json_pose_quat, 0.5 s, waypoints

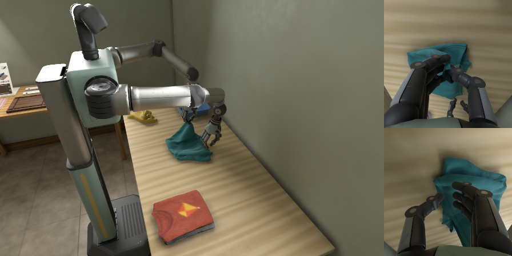R 578 -98 74, -22 0 -98, -98 0 22, 17, tips 0 -18 145, 23 17 146, 0 17 147, -23 16 146. L 524 107 126, -12 0 -99, 99 0 -12, 1, tips 0 7 143, 23 -4 144, 0 -12 147, -23 -4 144. Base. Camera 131 -1022 897, 28 77 -57, 94 -34 0
{"right": {"position": [0.578, -0.098, 0.074], "rotation": [0.078, 0.703, -0.703, -0.080], "gripper": 0.017, "thumb": [0.000, -0.018, 0.145], "index": [0.023, 0.017, 0.146], "middle": [0.000, 0.017, 0.147], "ring": [-0.023, 0.016, 0.146]}, "left": {"position": [0.524, 0.107, 0.126], "rotation": [0.044, -0.706, -0.705, 0.042], "gripper": 0.001, "thumb": [0.000, 0.007, 0.143], "index": [0.023, -0.004, 0.144], "middle": [0.000, -0.012, 0.147], "ring": [-0.023, -0.004, 0.144]}, "base": [0.000, 0.000, 0.000]}

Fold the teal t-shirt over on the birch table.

{"right": {"position": [0.586, -0.094, 0.072], "rotation": [0.088, 0.701, -0.701, -0.092], "gripper": 0.030, "thumb": [0.000, -0.025, 0.145], "index": [0.023, 0.023, 0.146], "middle": [0.000, 0.024, 0.147], "ring": [-0.023, 0.024, 0.146]}, "left": {"position": [0.517, 0.113, 0.150], "rotation": [0.031, -0.707, -0.705, 0.031], "gripper": 0.000, "thumb": [0.000, -0.001, 0.139], "middle": [0.000, -0.002, 0.144], "ring": [-0.023, -0.003, 0.144]}}
